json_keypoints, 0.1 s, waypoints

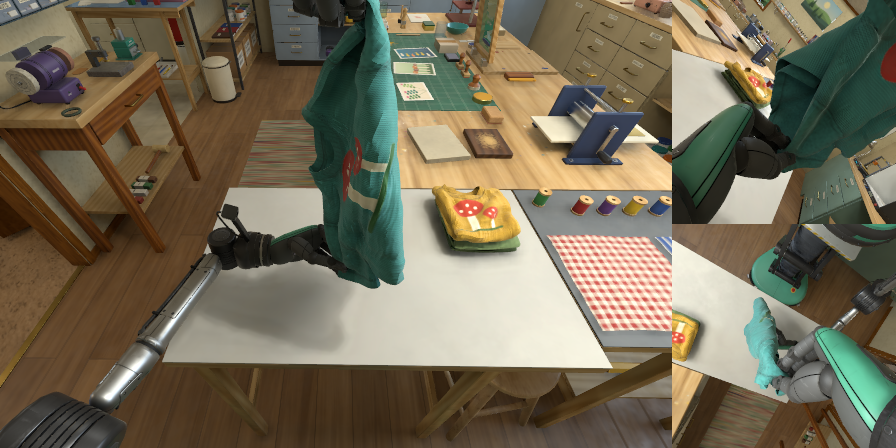R 427 -14 1387, 70 -12 -70, -69 12 -71, 0, tips 15 40 125, 21 53 126, 4 49 127, -13 47 122, -28 48 109. L 407 -14 1014, -62 -78 -4, -78 62 -1, 0, tips 16 -40 125, 22 -52 126, 4 -48 125, -13 -47 122, -28 -49 109. Base. Head 0 46. Camera 87 0 1453, 69 0 -73, 0 -100 0
{"right": {"points": [342.8, 0.9, 1471.6, 433.7, -14.7, 1394.3, 419.9, -12.3, 1380.1], "thumb": [15.2, 40.0, 124.6], "index": [21.3, 52.6, 126.0], "middle": [4.5, 49.4, 126.7], "ring": [-12.8, 46.9, 121.9], "little": [-28.0, 48.5, 109.3]}, "left": {"points": [481.3, 80.1, 1018.4, 399.0, -7.7, 1013.9, 414.7, -20.1, 1014.2], "thumb": [15.7, -40.0, 124.5], "index": [21.5, -51.8, 126.1], "middle": [4.3, -47.6, 124.9], "ring": [-12.6, -46.8, 121.6], "little": [-27.6, -49.0, 109.3]}, "base": [0.0, 0.0, 0.000], "head": [-0.001, 0.801]}

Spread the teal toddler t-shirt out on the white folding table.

{"right": {"points": [342.7, -1.0, 1470.8, 433.9, -17.7, 1394.0, 420.2, -15.3, 1379.7], "thumb": [21.3, 83.1, 98.5], "index": [18.8, 27.9, 113.1], "middle": [5.1, 34.2, 117.8], "ring": [-12.8, 47.2, 121.9], "little": [-27.9, 49.2, 109.3]}, "left": {"points": [481.1, 90.4, 1021.9, 399.3, 2.2, 1016.1, 415.0, -10.1, 1016.4], "thumb": [21.7, -81.8, 99.1], "index": [17.7, -25.3, 112.8], "middle": [5.2, -36.0, 118.0], "ring": [-12.6, -47.5, 121.6], "little": [-27.5, -49.7, 109.3]}, "base": [0.0, -0.7, 0.001], "head": [0.011, 0.800]}
